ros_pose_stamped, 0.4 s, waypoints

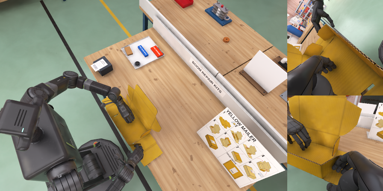R 323 -158 840, 5 51 -86, 99 9 11, 36, tips 15 21 124, 21 71 125, 4 73 125, -12 75 122, -28 74 109. L 402 73 817, 17 -2 -99, 5 100 -2, 78, tips 15 0 125, 21 -92 126, 4 -93 125, -12 -94 122, -28 -95 107. Base. Camera 243 -389 2060, 26 39 -89, 85 -53 1
right_pose: {position: {x: 0.3229, y: -0.1581, z: 0.8399}, orientation: {x: -0.639, y: -0.721, z: -0.216, w: 0.157}}
right_gripper: {position: 0.0362}
right_thumb: {thumb_x: 0.0150, thumb_y: 0.0207, thumb_z: 0.1241}
right_index: {index_x: 0.0207, index_y: 0.0711, index_z: 0.1253}
right_middle: {middle_x: 0.0040, middle_y: 0.0727, middle_z: 0.1252}
right_ring: {ring_x: -0.0120, ring_y: 0.0745, ring_z: 0.1220}
right_little: {little_x: -0.0277, little_y: 0.0739, little_z: 0.1091}
left_pose: {position: {x: 0.4017, y: 0.0732, z: 0.8173}, orientation: {x: 0.022, y: 0.996, z: -0.010, w: 0.085}}
left_gripper: {position: 0.0780}
left_thumb: {thumb_x: 0.0147, thumb_y: 0.0003, thumb_z: 0.1246}
left_index: {index_x: 0.0212, index_y: -0.0923, index_z: 0.1256}
left_middle: {middle_x: 0.0041, middle_y: -0.0932, middle_z: 0.1250}
left_ring: {ring_x: -0.0124, ring_y: -0.0938, ring_z: 0.1217}
left_little: {little_x: -0.0278, little_y: -0.0948, little_z: 0.1071}
base: {forward: 0.0000, left: 0.0000, turn_left: 0.000}

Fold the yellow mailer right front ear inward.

right_pose: {position: {x: 0.3325, y: -0.1421, z: 0.8481}, orientation: {x: -0.637, y: -0.709, z: -0.212, w: 0.218}}
right_gripper: {position: 0.0143}
right_thumb: {thumb_x: 0.0150, thumb_y: 0.0303, thumb_z: 0.1237}
right_index: {index_x: 0.0210, index_y: 0.0603, index_z: 0.1254}
right_middle: {middle_x: 0.0040, middle_y: 0.0617, middle_z: 0.1252}
right_ring: {ring_x: -0.0120, ring_y: 0.0625, ring_z: 0.1220}
right_little: {little_x: -0.0278, little_y: 0.0631, little_z: 0.1092}
left_pose: {position: {x: 0.3954, y: 0.0729, z: 0.7971}, orientation: {x: 0.028, y: 0.997, z: -0.010, w: 0.077}}
left_gripper: {position: 0.0628}
left_thumb: {thumb_x: 0.0188, thumb_y: -0.0119, thumb_z: 0.1263}
left_index: {index_x: 0.0241, index_y: -0.0979, index_z: 0.1247}
left_middle: {middle_x: 0.0037, middle_y: -0.0930, middle_z: 0.1252}
left_ring: {ring_x: -0.0124, ring_y: -0.0937, ring_z: 0.1217}
left_little: {little_x: -0.0278, little_y: -0.0944, little_z: 0.1074}
